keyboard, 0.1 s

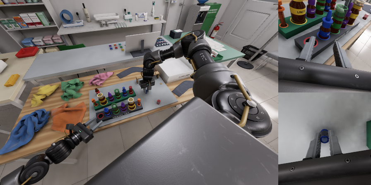R 61 603 505, -1 100 1, -94 0 -34, 19. L -259 560 226, 50 31 81, 85 0 -52, 42. Base. Head -36 51. Camera 636, 0 78 63, 100 0 0

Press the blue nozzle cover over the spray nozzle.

R> x9
